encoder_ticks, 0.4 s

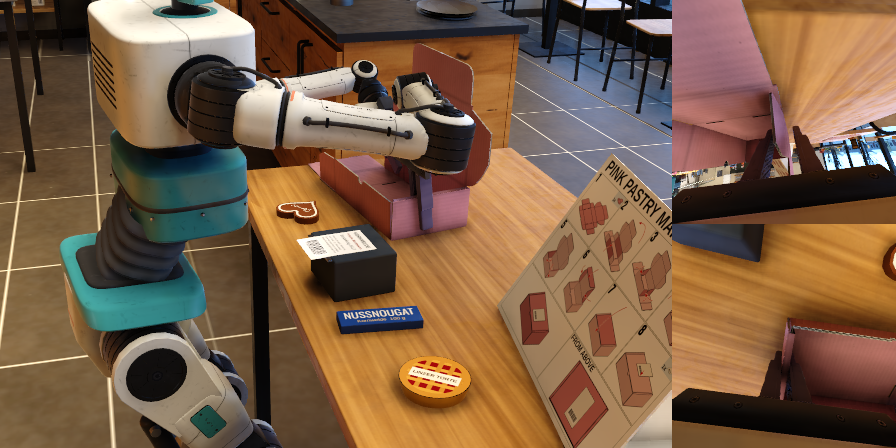R joints 81 26 -90 98 73 -85 -107, 483 -84 828, 15 0 -99, 1 100 0, 9. L joints 48 24 -21 51 90 -93 94, 575 151 843, -1 -85 -53, 100 0 -1, 34. Torso joints 323. Base. Camera -295 -1344 1511, 39 82 -43, 91 -42 1
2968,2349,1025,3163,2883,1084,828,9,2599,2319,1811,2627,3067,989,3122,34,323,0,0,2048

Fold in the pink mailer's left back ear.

2965,2347,1024,3158,2885,1086,826,0,2616,2359,1817,2570,3059,957,3063,34,323,0,0,2048
